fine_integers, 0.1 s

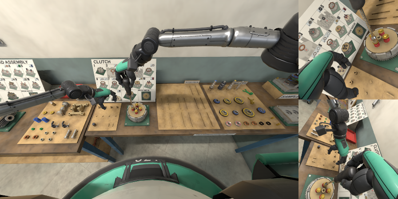R 424 80 280, 0 2 -100, 38 93 2, 23, tips 15 29 124, 21 66 125, 4 69 125, -13 62 122, -27 64 110. L 445 216 113, -2 0 -100, -80 60 1, 60, tips 15 -9 124, 23 -84 126, 6 -84 125, -10 -41 66, -21 -39 59. Base. Head -3 51. Camera 79 -4 595, 62 -3 -78, -5 -100 0
42440,7975,28044,-5999,-30820,-354,2306,1451,2947,12361,2116,6641,12525,388,6865,12505,-1279,6183,12161,-2730,6351,10955,44548,21623,11329,13986,-27959,-45,6000,1489,-919,12438,2321,-8431,12576,639,-8407,12504,-961,-4052,6556,-2147,-3863,5937,0,0,0,-514,8884

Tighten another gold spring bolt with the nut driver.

42424,7985,27811,-9264,-30038,-218,813,1772,6030,11067,1986,4731,11822,475,5666,12051,-1280,6178,12163,-2727,6348,10957,44599,21604,11349,13986,-27957,-48,6008,1500,-875,12427,2315,-8437,12566,637,-8395,12506,-964,-4029,6584,-2135,-3912,5920,10,9,1,-526,8859
